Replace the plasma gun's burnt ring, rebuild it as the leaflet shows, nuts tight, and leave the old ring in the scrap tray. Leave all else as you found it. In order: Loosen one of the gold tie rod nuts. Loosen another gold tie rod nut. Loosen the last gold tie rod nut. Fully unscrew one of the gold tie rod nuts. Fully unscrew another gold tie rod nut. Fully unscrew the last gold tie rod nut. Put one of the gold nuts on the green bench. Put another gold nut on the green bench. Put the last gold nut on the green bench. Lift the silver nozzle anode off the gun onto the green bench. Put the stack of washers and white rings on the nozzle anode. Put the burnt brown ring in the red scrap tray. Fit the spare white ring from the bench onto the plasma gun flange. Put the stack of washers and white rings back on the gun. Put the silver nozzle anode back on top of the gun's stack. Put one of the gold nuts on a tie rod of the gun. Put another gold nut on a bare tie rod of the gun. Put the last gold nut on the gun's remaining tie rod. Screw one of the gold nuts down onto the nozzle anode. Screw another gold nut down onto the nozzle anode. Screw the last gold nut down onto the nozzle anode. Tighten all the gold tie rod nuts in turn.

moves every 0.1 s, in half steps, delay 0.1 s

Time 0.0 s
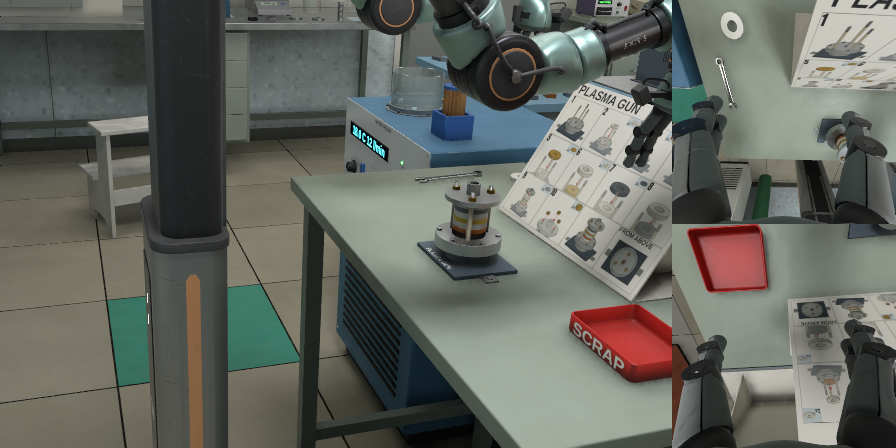C522 R627584522500600500469500595126t500425646i512574647m488574647e553544497 L596571632500600500531500405126t500575645i512426647m488426647e524538609

R498498499 L498498499
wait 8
R497498497500502500500t500501500i500499500m500499500 L494500499
R497502488500512500500t500509500i500491500m500491500 L485506504500498500500
R496508474500526500500t500512500i500488500m500488500 L471516511501494498500
R498516455500546500500t500511500i500489500m500489500 L448530518501492498500
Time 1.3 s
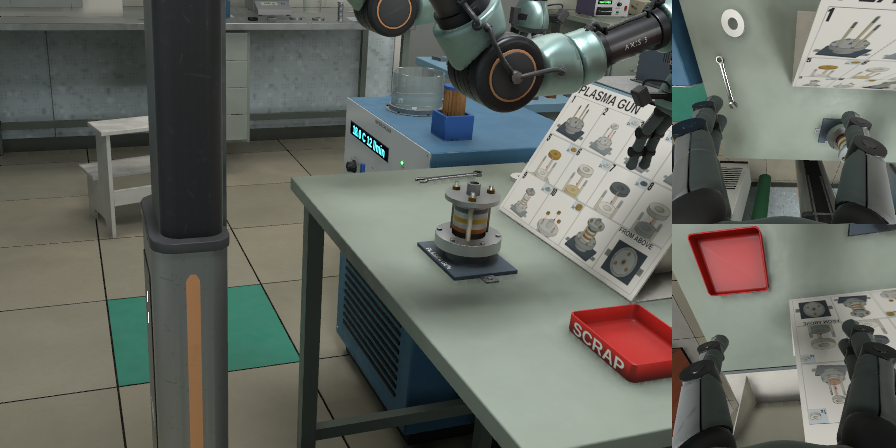C522 R627585520500600500478500598116t500433646i512566647m488566647e553545495 L593573633500600500533500406126t500575645i512426647m488426647e521541609

R498522440500562500500t500508499i500490499m500490499 L427542522501490498500
R498524431500570500500t500507500i500489500m500489500 L403546525502488496500
R498524431501570498500t500506500i500489500m500489500 L387544522503488497500
R498524431501570498500t500506500i500488500m500488500 L372540513503490497500
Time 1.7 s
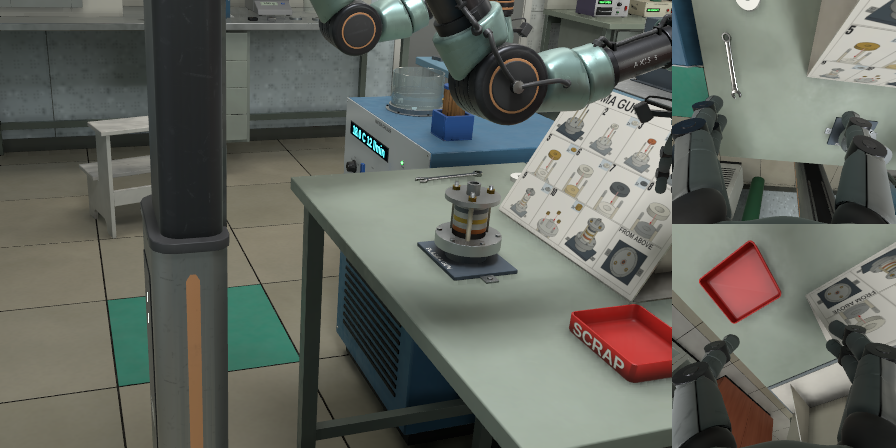C522 R627591506500600500527500596094t500442646i512553647m488553647e552547483 L574583638502600502541501409126t500575645i512426647m488426647e501551614

R499522434500568500500t500507500i500489497m500489497 L364532501503494499500
R499516449500552500500t500507500i500489493m500489493 L366518486502500501500
R498512466500536500500t500508500i500488487m500488487 L368508472502504501500
R499506482500518500500t500509497i500488486m500488486 L374498459501508503500
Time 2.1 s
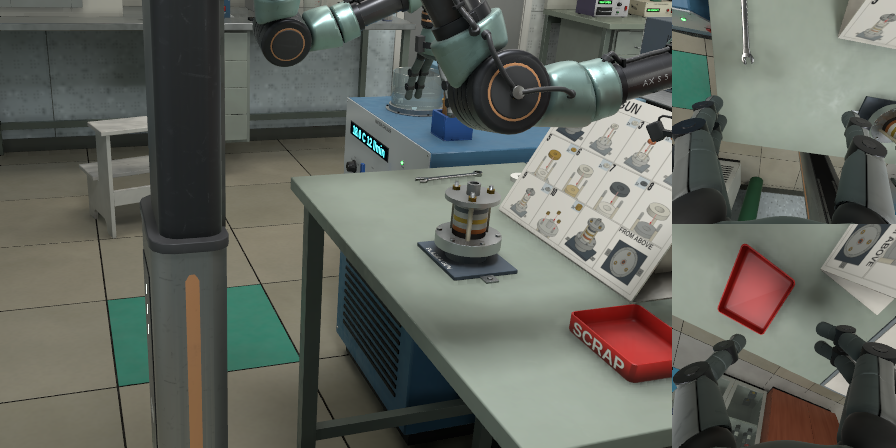C522 R627595495500600500563500578072t500450646i512538640m488538640e551547474 L545588636504600504542503409126t500575645i512426647m488426647e469554619

R500500496500506500500t500509494i500489490m500489490 L382490450498512505500
Rt500509491i500490495m500490495 L400486449495512506500
Rt500510488i500490499m500490499 L416484452493512506500
Rt500511489i500488500m500488500 L440484462494508504500
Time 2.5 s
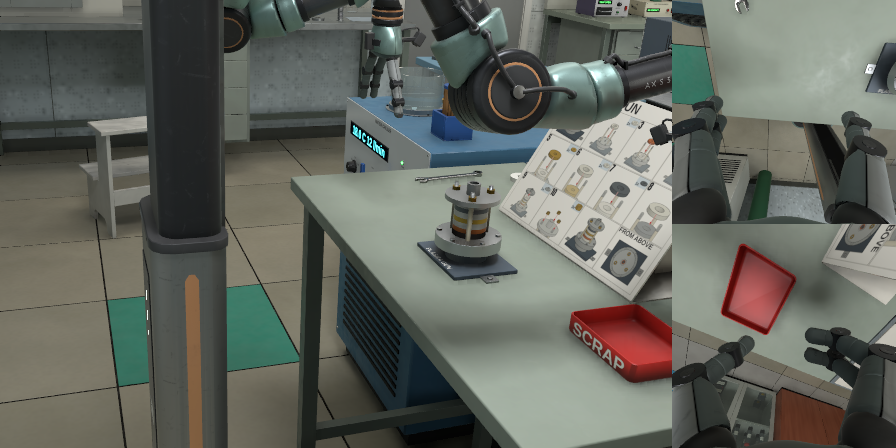C522 R627595494500600500565500576050t500460639i512527631m488527631e551547474 L525585626501600503535502406126t500575645i512426647m488426647e450550622

Rt500510492i500490500m500490500 L461488474497506503500
Rt500507497i500495500m500495500 L480494487
Rt500506499i500497500m500497500
Rt500505500i500498500m500498500
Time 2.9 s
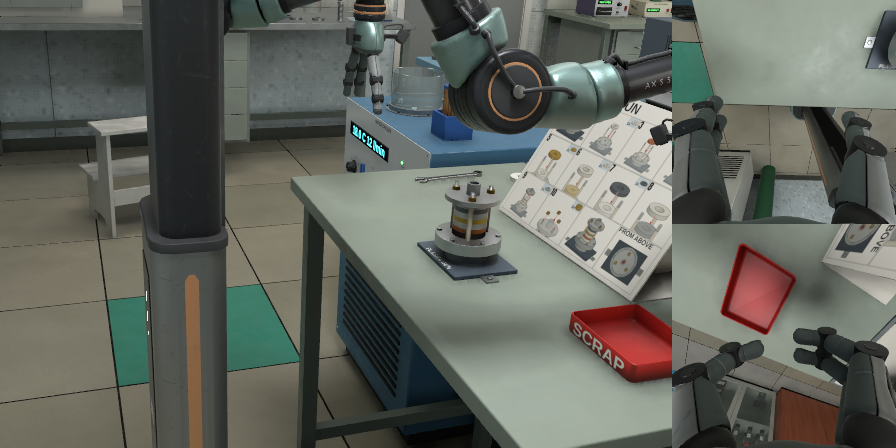C522 R627595494500600500565500576027t500472630i512517631m488517631e551547474 L518583621500600500531501405126t500575645i512426647m488426647e441545624

Rt500508500
hold
R496498498t500506500
R495498498t500505500
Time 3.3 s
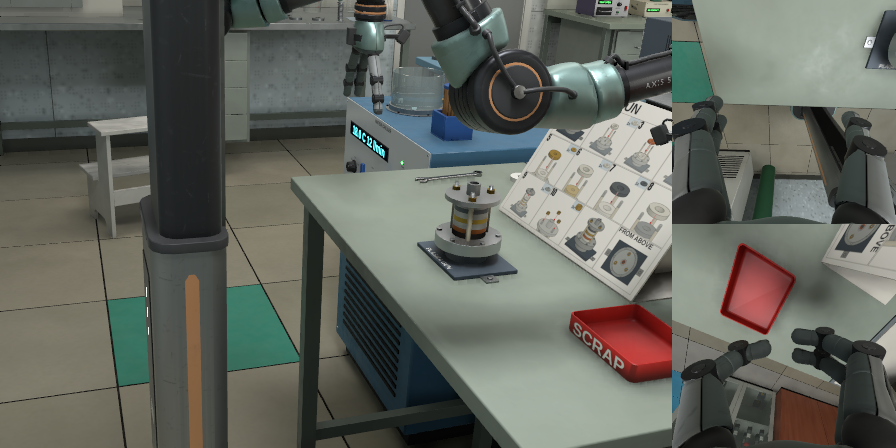C522 R627595494500600500565500576018t500480630i512515631m488515631e551547474 L518583621500600500531500405126t500575645i512426647m488426647e441545624

R495498498t500502499i500497499m500497499 L496498498
Ri500499500m500499500
Rt500501500i500501500m500501500
hold
Ri500501500m500501500
B499502500
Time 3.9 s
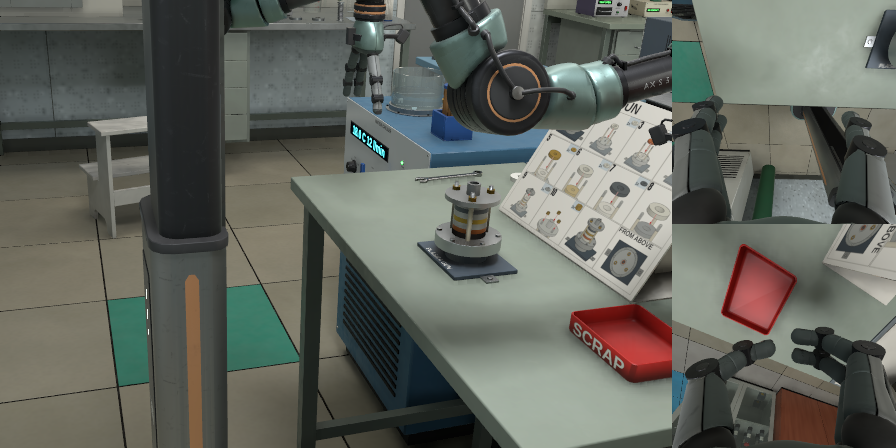C522 R627595494500600500565500576015t500483629i512515631m488515631e551548474 L518583621500600500531500405126t500575645i512426647m488426647e441545624

B496508500
R496496498 B491518500
L494500504498500499500 B487529500
R490492509 L490500509 B483539500
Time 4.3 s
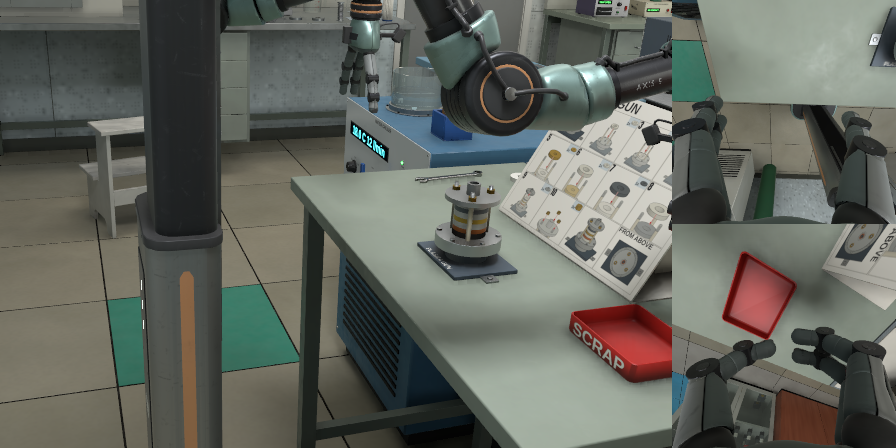C522 R622596498499600501565500576015t500483630i512515631m488515631e545548479 L513583626499600500531501405126t500575645i512426647m488426647e435545631

B479546500
B475553500
B473556501
B472559501
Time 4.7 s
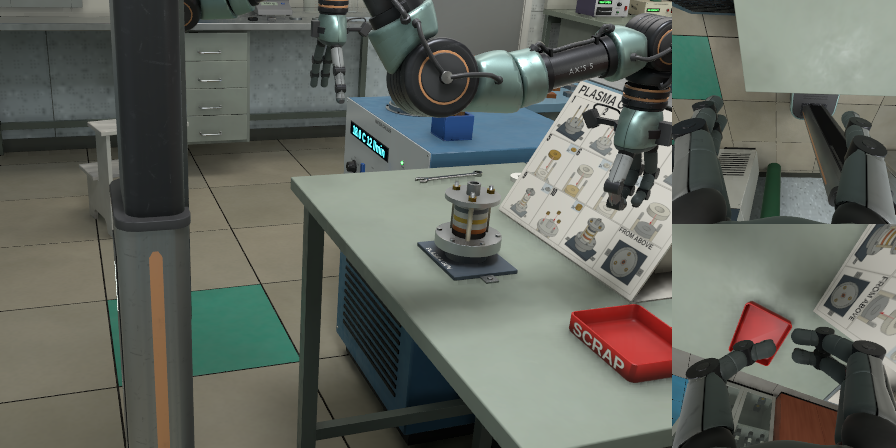C522 R607595515500600500565500576015t500483630i512515631m488515631e533548492 L498583642499600500531500405126t500575645i512426647m488426647e423544644

B473559500
B473560500
B474557500
B476551500
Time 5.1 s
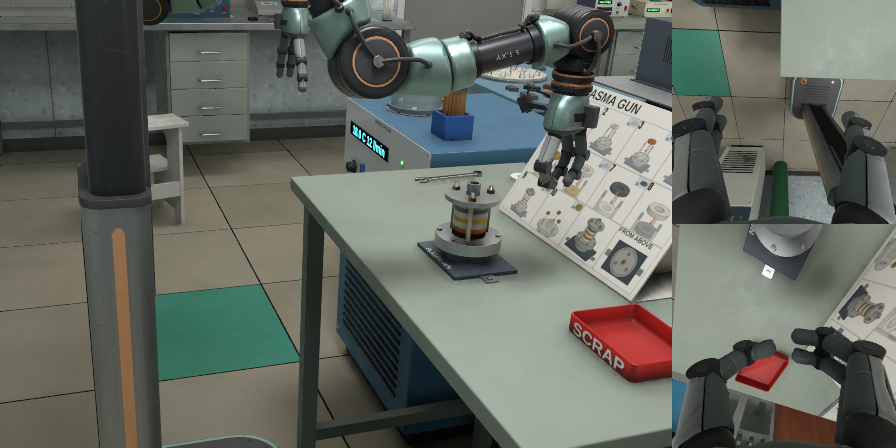C522 R585595539500600500565500576015t500483630i512515631m488515631e509548518 L476583666500600500531500405126t500575645i512426647m488426647e399545669

B479544500
B483537500
B487529500
B492518500
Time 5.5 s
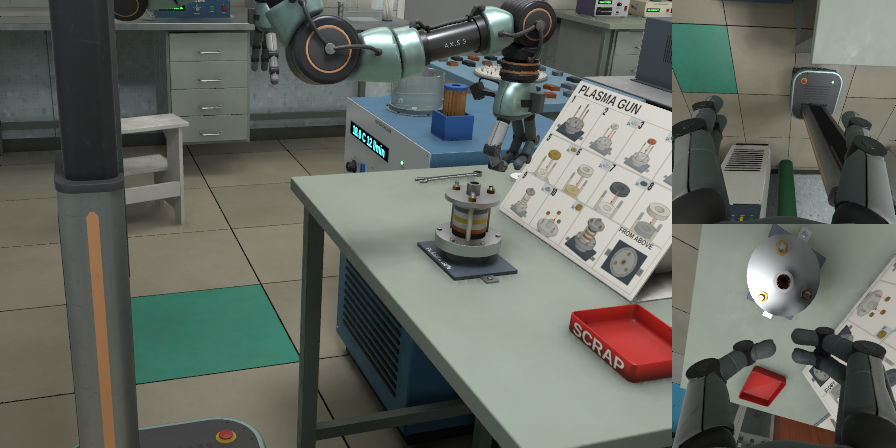C522 R572595552500600500565500576015t500483630i512515631m488515631e497547531 L463583680500600499531500405126t500575645i512426647m488426647e387545682

L502498495
hold
hold
hold
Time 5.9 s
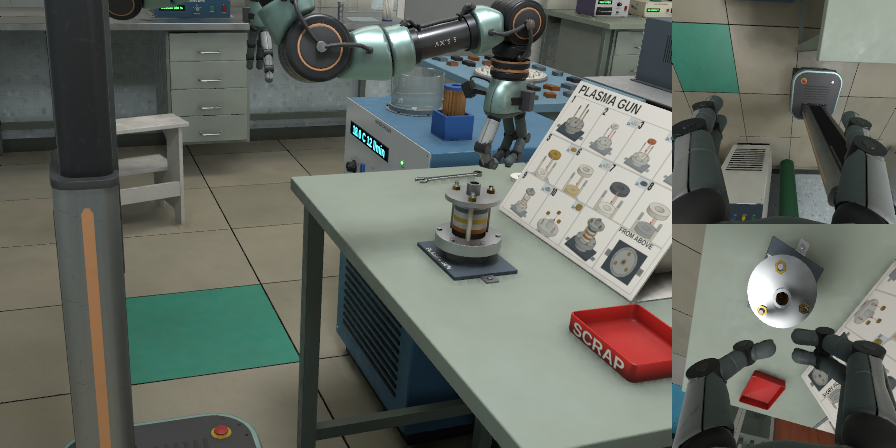C522 R572595553500600500565500576015t500483630i512515631m488515631e496547533 L463583680500600500531500405126t500575645i512426647m488426647e386545684

hold
hold
hold
hold
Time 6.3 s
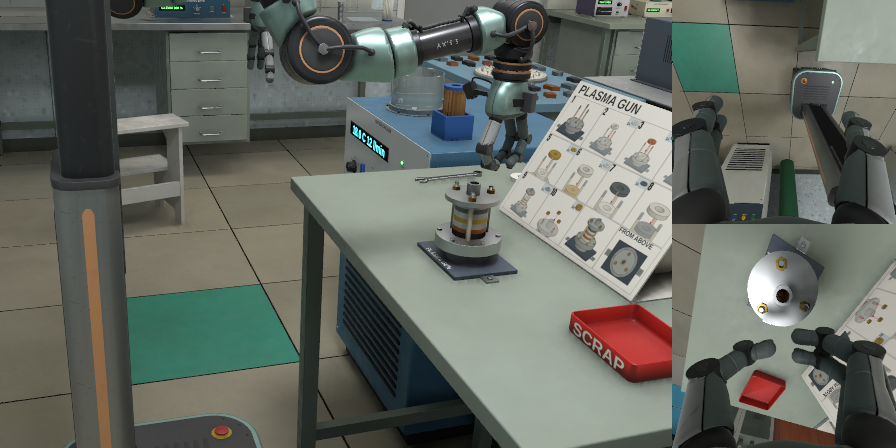C522 R571595554500600500565500576015t500483630i512515631m488515631e496548533 L462583680500600500531500405126t500575645i512426647m488426647e385544684

hold
hold
hold
hold
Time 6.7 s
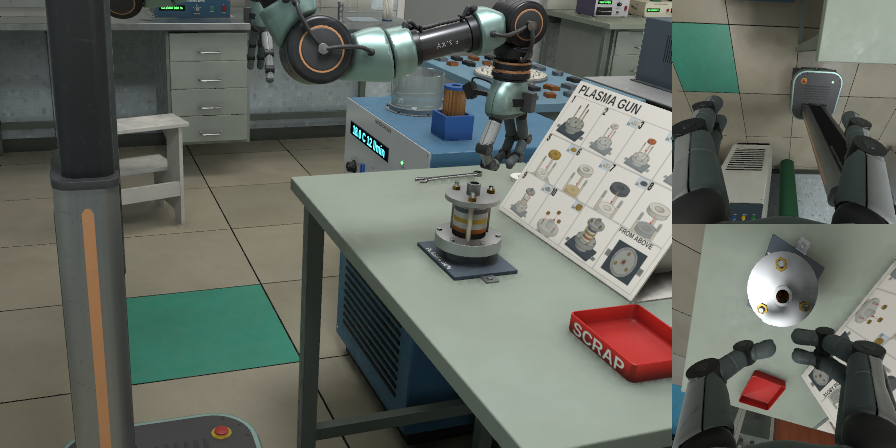C522 R572595553500600500565500576015t500483630i512515631m488515631e496548533 L462583680500600500531500405126t500575645i512426647m488426647e385545684

hold
hold
hold
hold
hold
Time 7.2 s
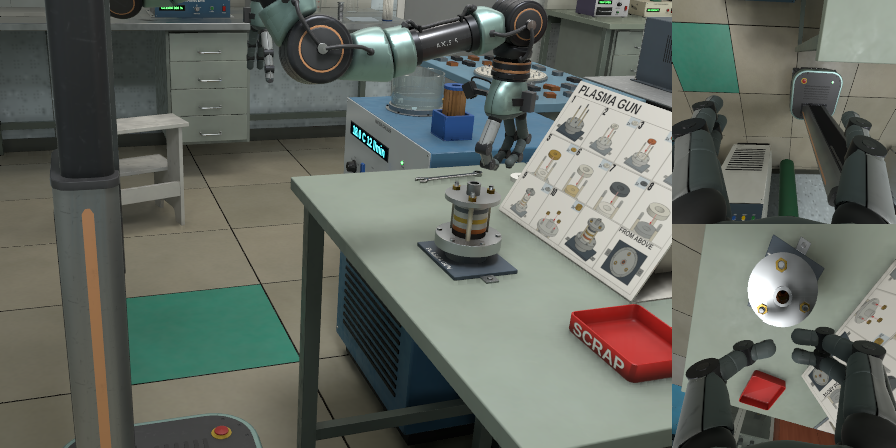C522 R572595553500600500565500576015t500483630i512515631m488515631e496548533 L462583680500600500531500405126t500575645i512426647m488426647e385545684

hold
hold
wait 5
R485504509
R471510520
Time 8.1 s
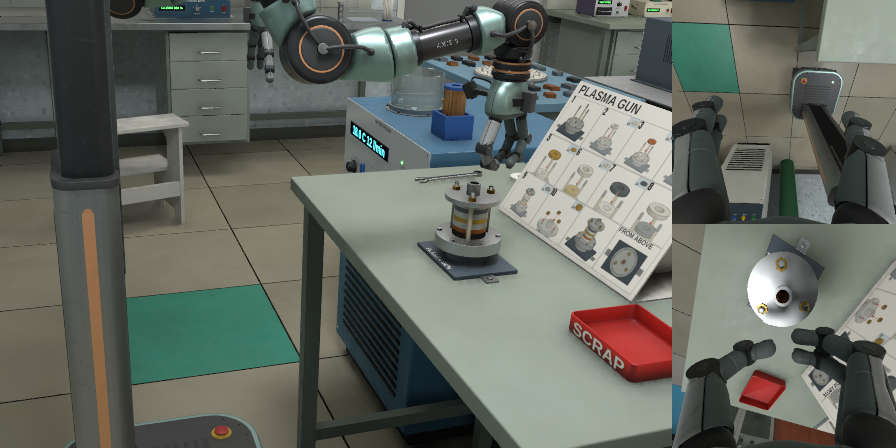C522 R571595554500600500565500576015t500483630i512515631m488515631e495548533 L462583680500600500531500405126t500575645i512426647m488426647e385545684

R451518537
R438524549
R443526544
R459526532
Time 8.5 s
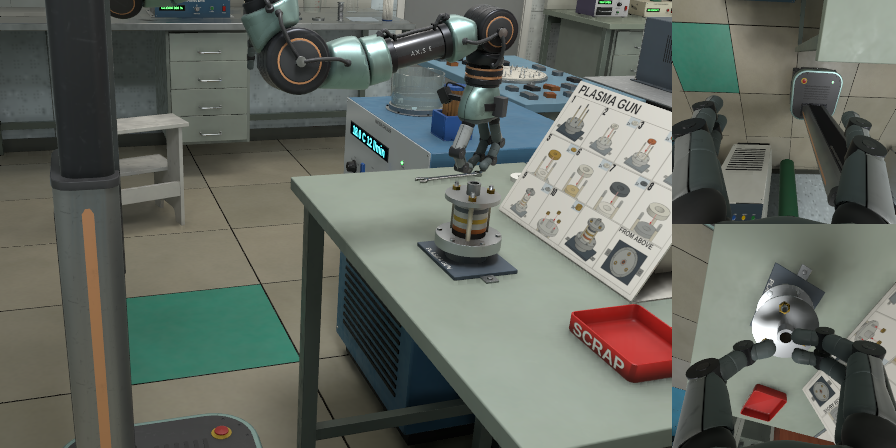C522 R560600563500600500565500576015t500483630i512515631m488515631e485553539 L462583680500600500531500405126t500575645i512426647m488426647e385545684

R477532516
R492538503
R498532499
R501520498
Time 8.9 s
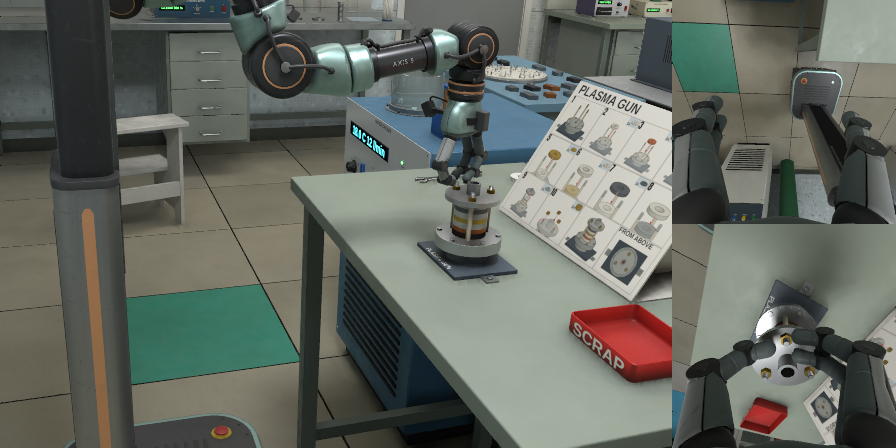C522 R557608565500600500565500576015t500483630i512515631m488515631e481554541 L462583680500600500531500405126t500575645i512426647m488426647e386545684

hold
R498500499
hold
hold
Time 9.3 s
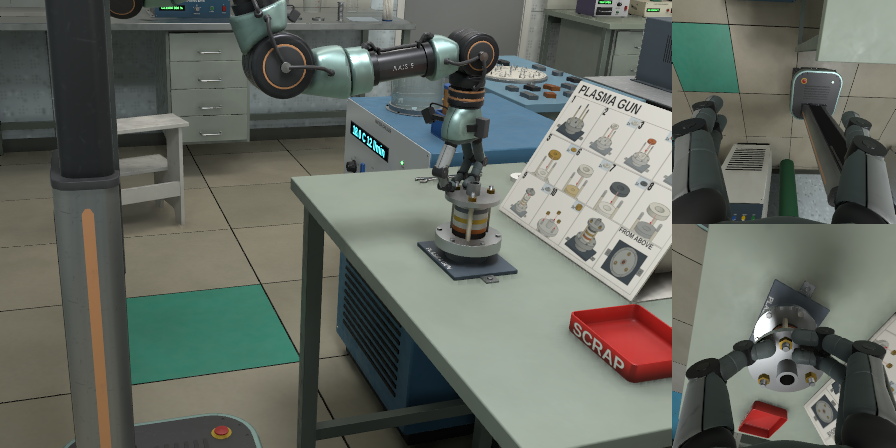C522 R557609565500600500565500576015t500483630i512515631m488515631e481554541 L462583680500600500531500405126t500575645i512426647m488426647e386545684

hold
hold
hold
R501498498
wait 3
Rt500505500i500495500m500495500
hold
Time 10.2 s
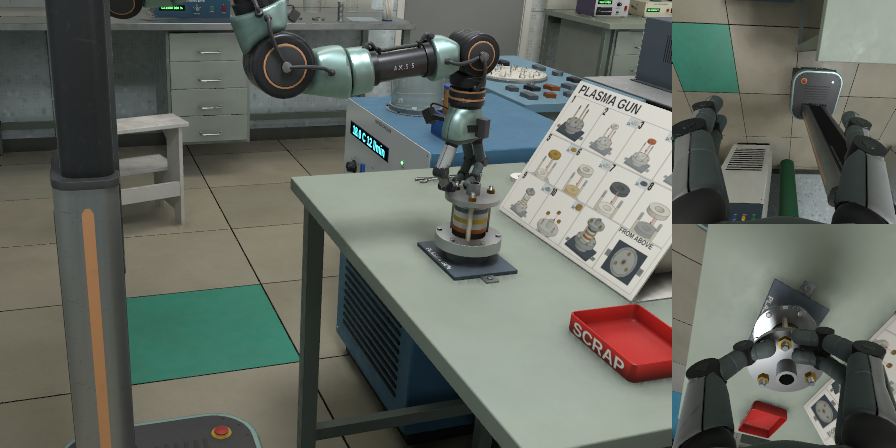C522 R557609565500600500565500576015t500483630i512515631m488515630e482554541 L462583680500600500531500405126t500575645i512426647m488426647e386545684

Rt500505500i500495500m500495500
Rt500504500i500495500m500495500
Rt500499500i500495500m500495500
Ri500501500m500495500
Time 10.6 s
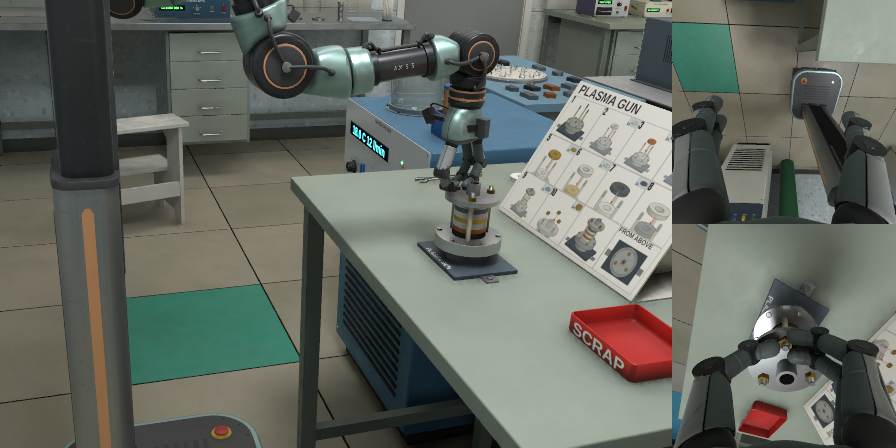C522 R557609565500600500565500576005t500488630i512510631m488509631e482554541 L462583680500600500531500405126t500575645i512426647m488426647e386545684

Rt500502498i500498498m500499499
Rt500507496i500495497m500497498
Rt500509495i500493496m500496496
Rm500496497
R498498499500484500500t500508495i500492495m500496497
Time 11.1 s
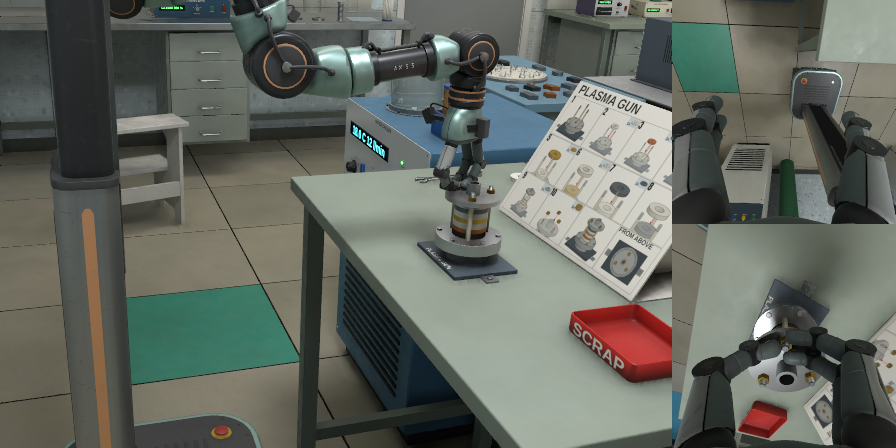C522 R557609565500600500565500576002t500489629i512510631m488505629e482554541 L462583680500600500531500405126t500575645i512426647m488426647e386545684

R500498500500456500500t500506496i500492496m500498499
R501500498500434500500t500507496m500498500
R501500498500426500500i500491495
R501500498500428500500t500509495i500490495m500497500
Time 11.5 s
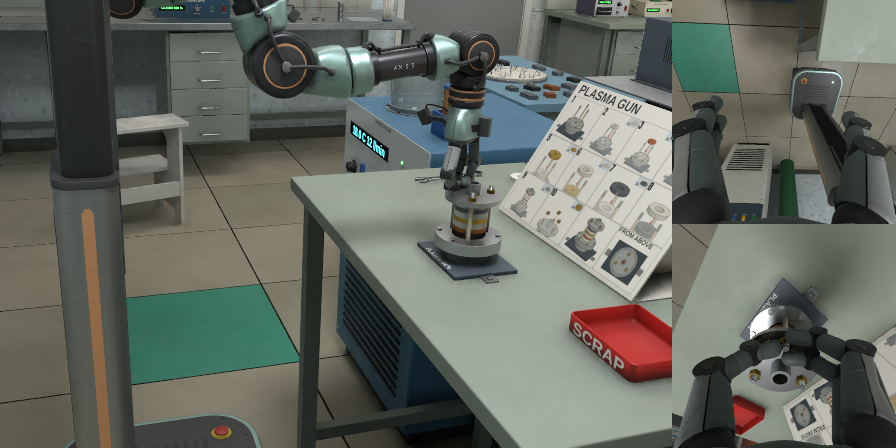C522 R557609565500600500534500594001t500489629i512510631m488504628e482554541 L462583680500600500531500405126t500575645i512426647m488426647e386545684

R501500498500428500500t500510494i500489494
R501500498500444500500i500489493m500496499
R501500498500474500500t500511493i500488493m500495499
R499500497500494500500
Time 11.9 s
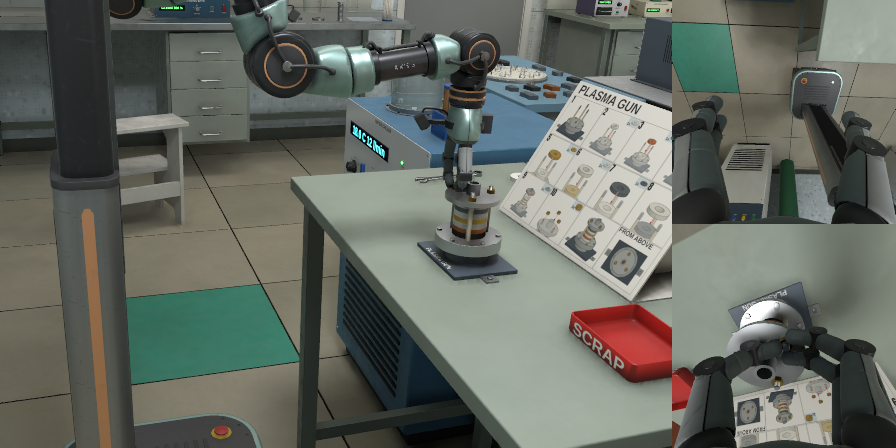C522 R558609565500600500490500599000t500490629i512509631m488504628e482554541 L462583680500600500531500405126t500575645i512426647m488426647e386545684

hold
hold
Rt500505497i500493496m500499500
Rt500499500i500499500m500502500
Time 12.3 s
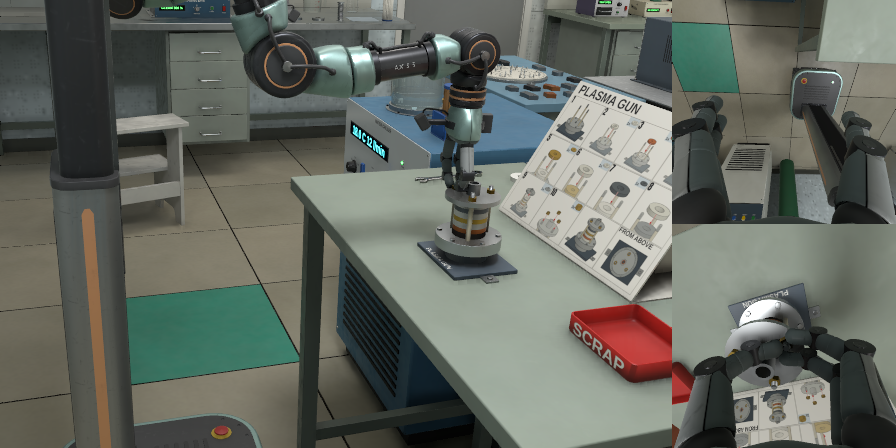C522 R558609565500600500489500599000t500490629i512510631m488502628e482554541 L462583680500600500531500405126t500575645i512426647m488426647e386545684

Rt500498500i500501500m500503500
Rt500496500i500503500m500505500
Rt500495500i500504500m500506501
Rt500494500i500506500m500511502
R498500499t500497500i500506499m500509502
Rm500507502
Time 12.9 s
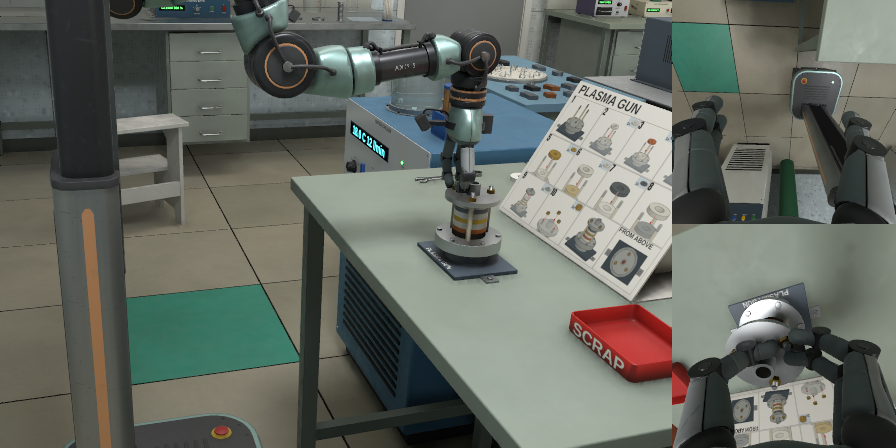C522 R558609565500600500489500599011t500484629i512514631m488510629e482554541 L462583680500600500531500405126t500575645i512426647m488426647e386545684

hold
Ri500499500
R498498499501510498500
R498496499500530500500
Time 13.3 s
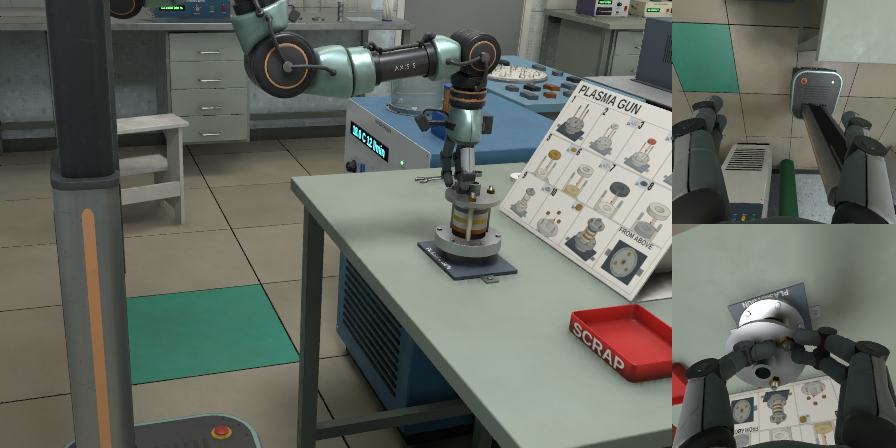C522 R558609565500600500490500600015t500484629i512517630m488515630e482554541 L462583680500600500531500405126t500575645i512426647m488426647e386545684

R498494499500552500500
R498494499500574500500
R496496500500586500500
R496498500500592500500
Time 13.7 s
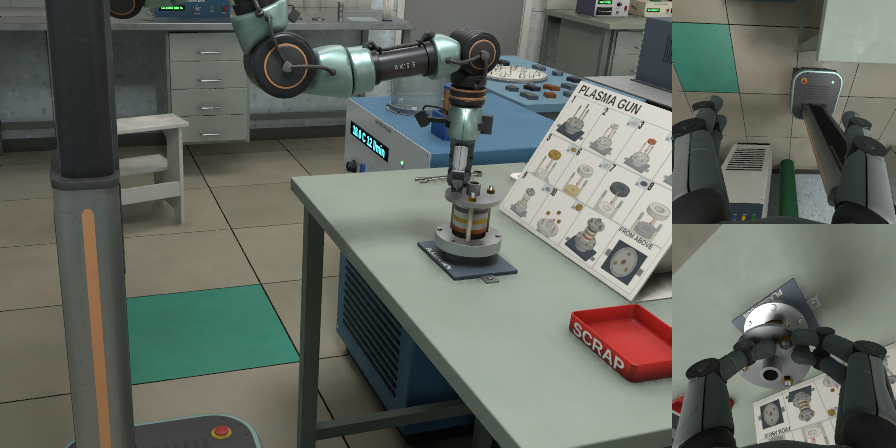C522 R558608565500600500535500594015t500484629i512515630m488515630e482554541 L462583680500600500531500405126t500575645i512426647m488426647e386545684

R496502498500580500500
R498502499500564500500
R498502499500542500500
R498500499500518500500
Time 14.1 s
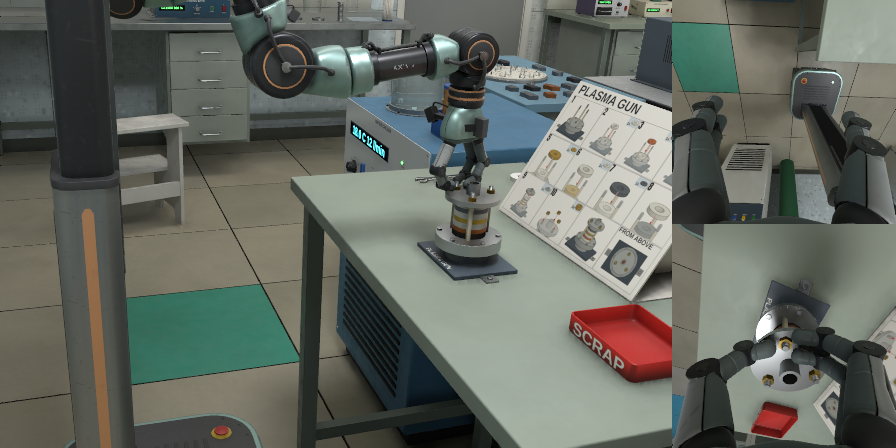C522 R557609565500600500578500562015t500484629i512515630m488515630e482554541 L462583680500600500531500405126t500575645i512426647m488426647e386545684

hold
hold
Rt500504500i500496500m500496500
Rt500505500i500495500
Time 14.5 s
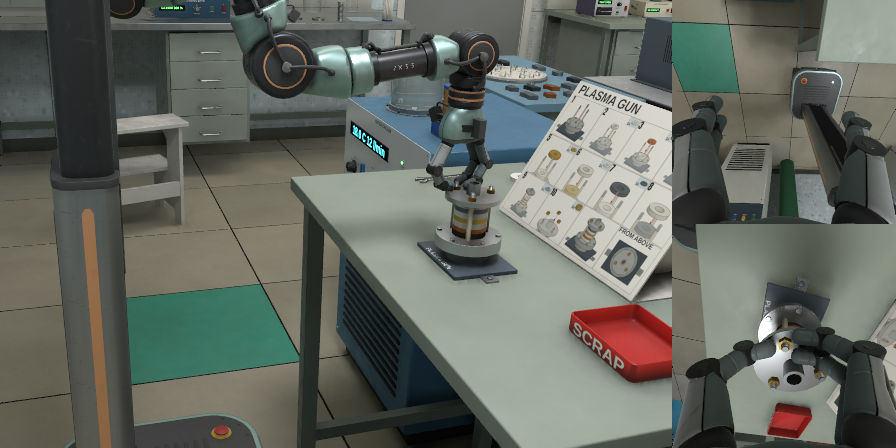C522 R557609565500600500581500559014t500484629i512515630m488514630e482554541 L462583680500600500531500405126t500575645i512426647m488426647e386545684

Ri500495500m500495500
Rt500504500i500495500m500495500
Rt500498500i500495500m500496500
Ri500495500m500495500
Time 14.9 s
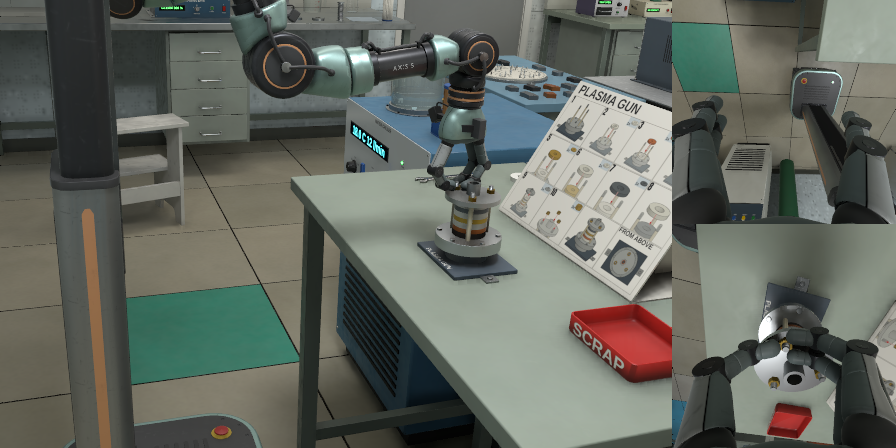C522 R557609565499600500581500559005t500488630i512510631m488509630e482554541 L462583680500600500531500405126t500575645i512426647m488426647e386545684

Ri500501500m500495500
Rt500504498i500498498m500498499
Rt500508496i500496497m500497497
R497498497
R499498497501494498500t500507497i500495497m500496497
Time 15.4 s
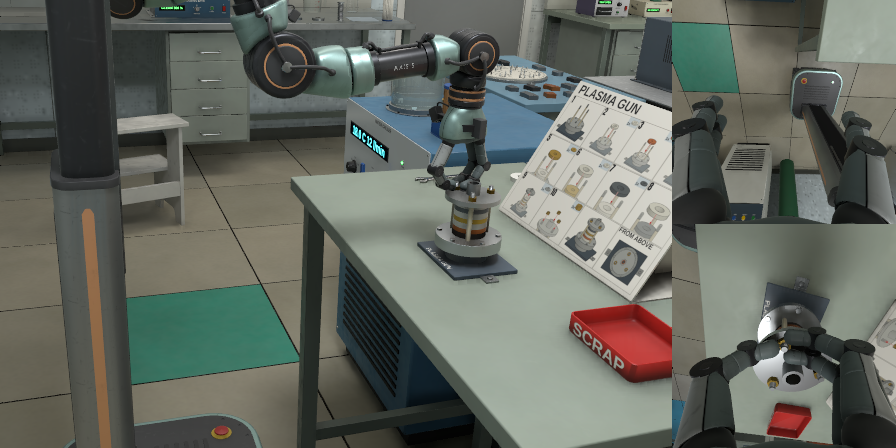C522 R557609565499600500581500559003t500488628i512508630m488507630e482554541 L462583680500600500531500405126t500575645i512426647m488426647e385545684

R499498497501462498500i500494497
R499498497500426500500m500495497
R501498498500410500500
R501498498500406500500
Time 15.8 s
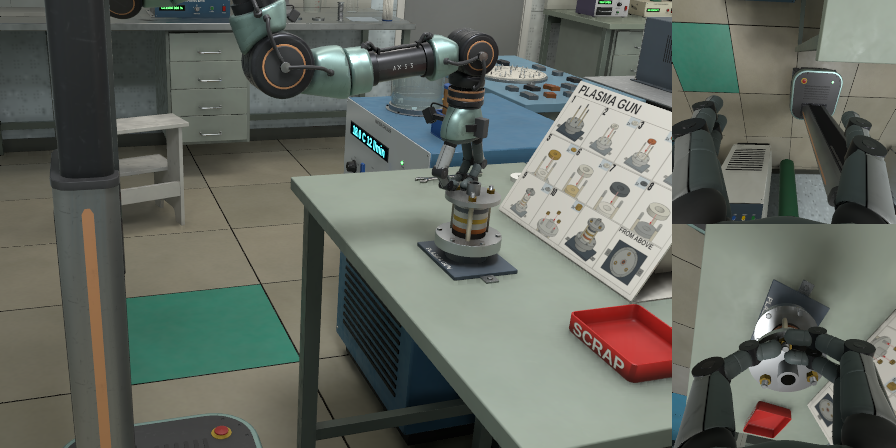C522 R557609565500600500561500579002t500489629i512509631m488507630e482554541 L462583680500600500531500405126t500575645i512426647m488426647e385545684

R501498498500408500500i500493496
R501500498500414500500t500507496i500492495m500493496
R501500498500446500500t500508496i500491495
hold
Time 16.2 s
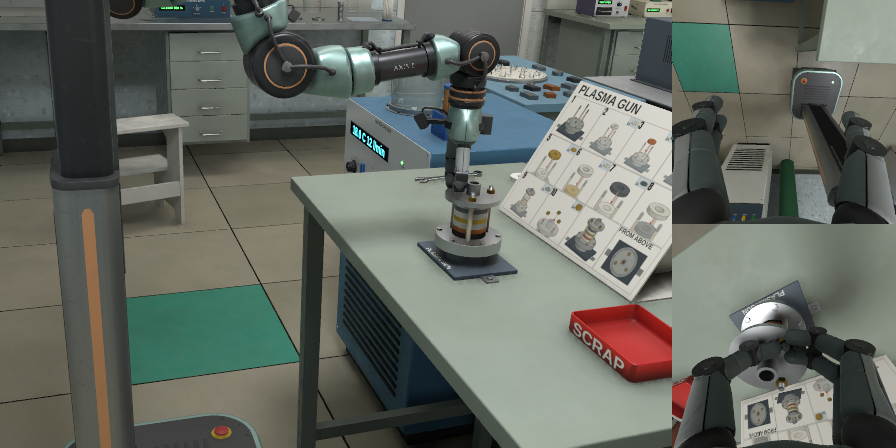C522 R558609565500600500493500600002t500489629i512509631m488507630e482554541 L462583680500600500531500405126t500575645i512426647m488426647e386545684

hold
Rm500492495
Rt500506497i500493496m500494497
Rt500502499i500497499m500498499
Rt500499500i500501500m500501500
Rt500498500i500502500m500502500
Rt500496500i500504500m500504500
Rt500495500i500505500m500505500
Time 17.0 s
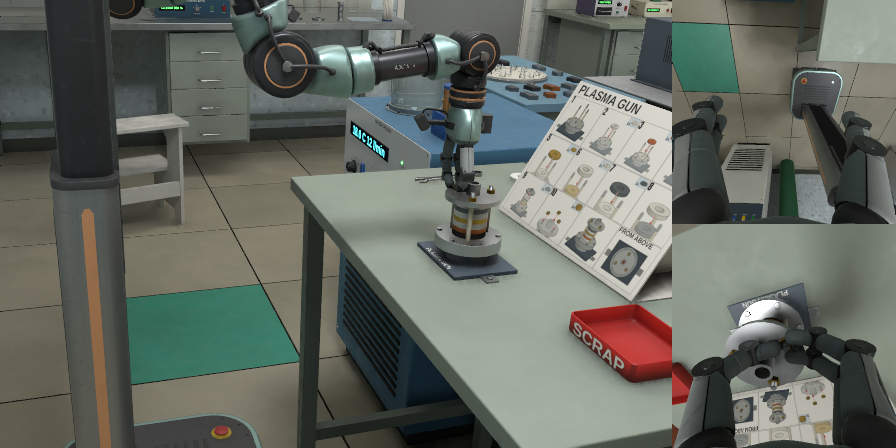C522 R558609565500600500489500599005t500488629i512510631m488508631e482554541 L462583680500600500531500405126t500575645i512426647m488426647e386545684

Ri500506500m500507500
Ri500505500m500506500
hold
Rt500500501i500501500m500502500
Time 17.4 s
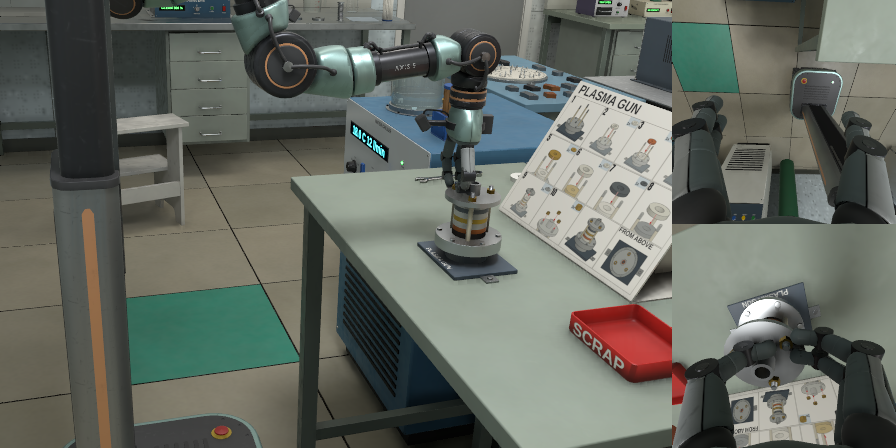C522 R558609565500600500490500599015t500483629i512516631m488515630e482554541 L462583680500600500531500405126t500575645i512426647m488426647e386545684

R496498498500502500500i500499500
R496496498500518500500m500499500
R498496499500540500500
R498496499500564500500
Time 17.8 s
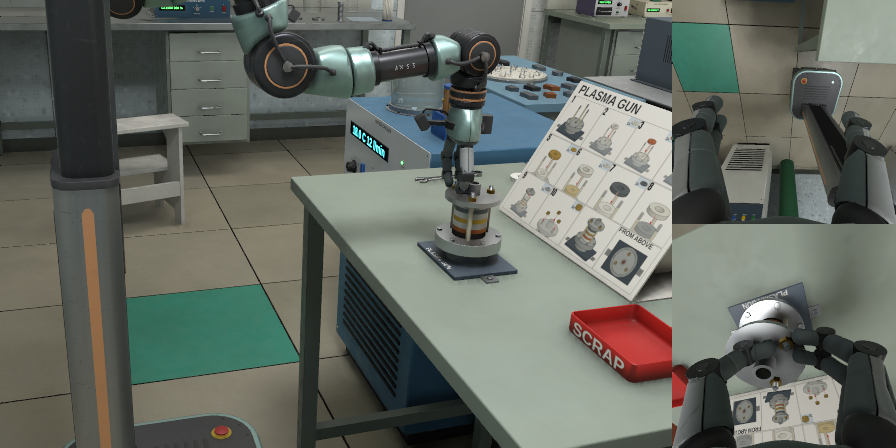C522 R558609565500600500499500600015t500483630i512515630m488516630e482554541 L462583680500600500531500405126t500575645i512426647m488426647e386545684

R498494499500584500500
R496496498500590500500
R496500498500590500500
R498502499500572500500
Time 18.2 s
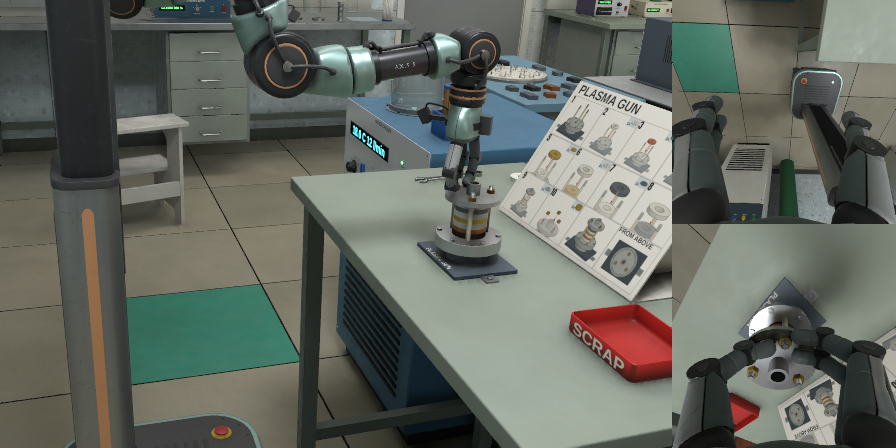C522 R557608565499600500557500582015t500483630i512515630m488515630e482554541 L462583680500600500531500405126t500575645i512426647m488426647e386545684

R498502499500554500500
R498500499501530498500
hold
hold
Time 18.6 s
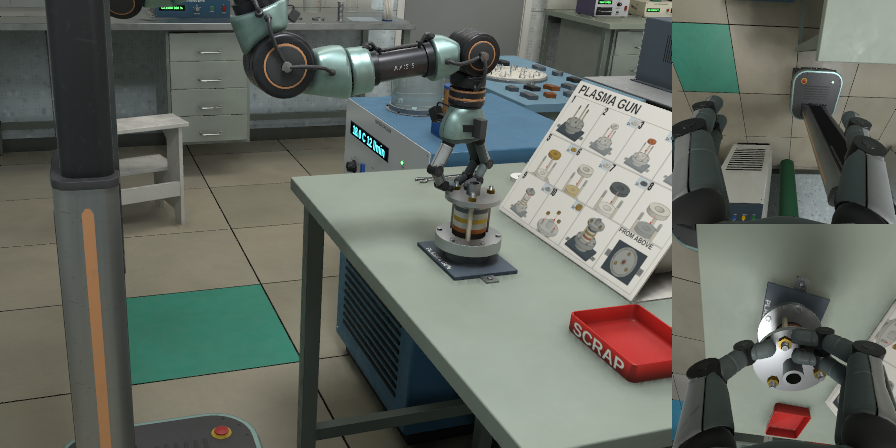C522 R557609565500600501581500559015t500483630i512515630m488515630e481554541 L462583680500600500531500405126t500575645i512426647m488426647e386545684

Rt500504500i500496500m500496500
Rt500505500i500495500
Ri500495500m500495500
Rt500504500i500495500m500495500
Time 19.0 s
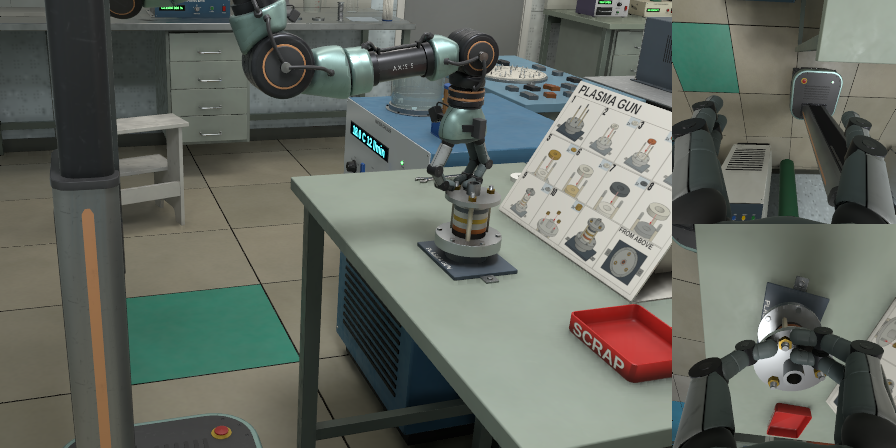C522 R557609565500600501581500559008t500487630i512512631m488512630e481554541 L462583680500600500531500405126t500575645i512426647m488426647e386545684

Rt500499500i500495500m500495500
Ri500500499m500495500
Rt500500499i500499499m500498500
Rt500505497i500497498m500499498
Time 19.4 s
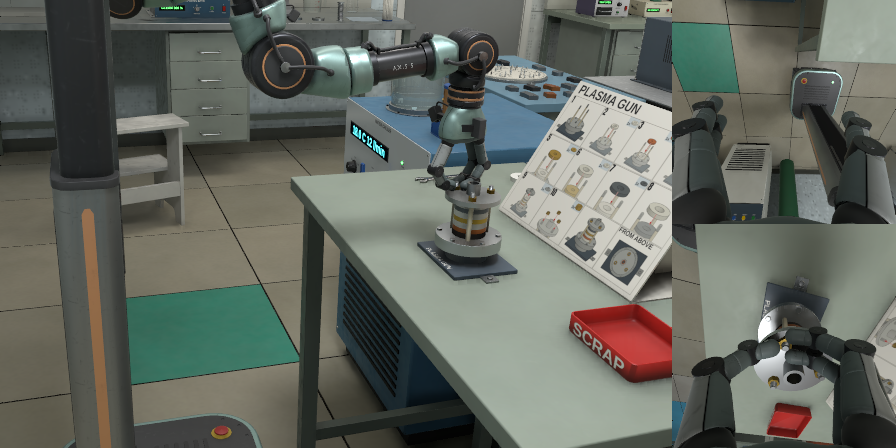C522 R557609565500600501581500559005t500487630i512509631m488507630e481554541 L462583680500600500531500405126t500575645i512426647m488426647e386545684

Rt500508496i500495498m500498498
Ri500494497m500497497
R498498499500494500500m500497499
R501500498500462500500i500493496
